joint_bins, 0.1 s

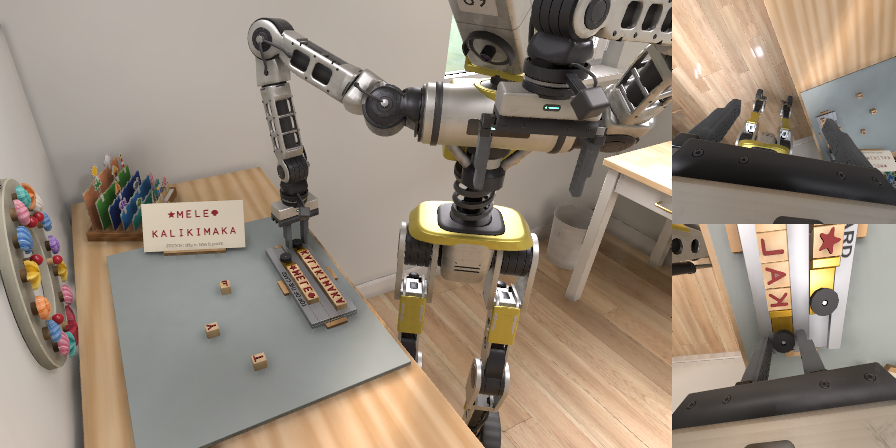R joints 35 123 -118 134 -148 20 2, 26 -433 47, 0 0 -100, 68 -73 0, 34. L joints 136 0 -113 59 -40 98 -127, 442 -14 475, 0 0 -100, 0 -100 0, 110. Torso joints 485. Base. Camera 1026 -171 766, -83 -13 -54, -16 99 0

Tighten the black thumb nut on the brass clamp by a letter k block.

127 128 129 128 127 128 88 79 128 128 128 128 128 128 128 255 128 128 128 128
